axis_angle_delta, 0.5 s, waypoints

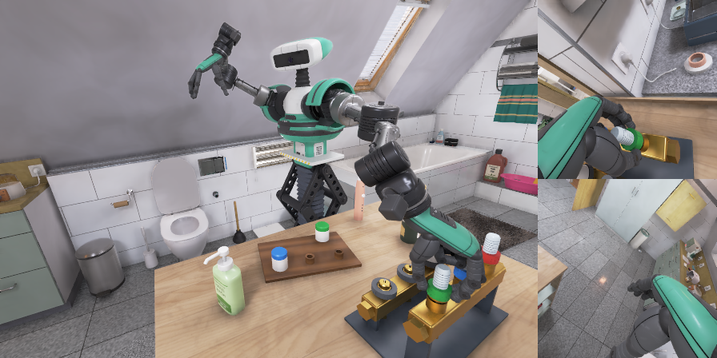R 429 32 1396, 0 0 -100, 100 0 0, 96, tips 15 -12 123, 21 106 124, 4 106 125, -13 107 122, -28 104 102. L 304 808 1076, 1 0 -100, 61 -79 1, 28, tips 15 -23 124, 24 -66 125, 6 -66 126, -10 -40 66, -22 -40 59. Base. Camera 678 972 1393, -41 -85 -34, -89 46 -7

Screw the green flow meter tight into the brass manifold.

right position: 0.1 -0.1 0.0
left position: 0.1 0.0 0.0; rotation: 0.00 0.01 -1.00 21.3; gripper: 1.2; thumb: 0.0 -0.8 -0.1; index: 0.0 0.3 -0.1; middle: 0.0 0.1 -0.1; ring: 0.0 0.0 -0.5; little: 0.1 0.0 -0.5
base: 0.0 0.0 0.0
